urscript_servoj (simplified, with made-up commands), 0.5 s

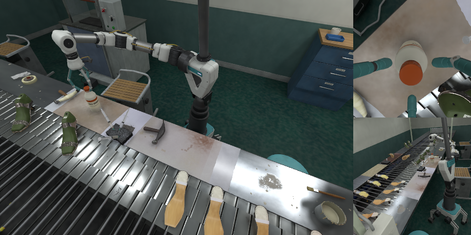R joints 119 59 -88 64 -89 107 145, 639 -454 956, 0 0 -100, 76 65 1, 71, tips 0 -42 199, 37 21 199, -36 21 199. Torso joints 193. Base. Camera 831 569 1631, -48 -48 -73, -73 69 2
servoj([2.0684, 1.0261, -1.5441, 1.1152, -1.5580, 1.8732, 2.5294])
rq_move(151)
set_thumb([0.000, -0.042, 0.199])
set_index([0.037, 0.021, 0.199])
set_middle([-0.036, 0.021, 0.199])
set_torso([0.193])
set_base([0.000, 0.000, 0.0000])

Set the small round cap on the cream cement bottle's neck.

servoj([2.2001, 1.1091, -1.4803, 1.3586, -1.6104, 1.9157, 2.6632])
rq_move(142)
set_thumb([0.000, -0.045, 0.200])
set_index([0.039, 0.022, 0.199])
set_middle([-0.039, 0.022, 0.199])
set_base([0.000, 0.000, -0.0005])
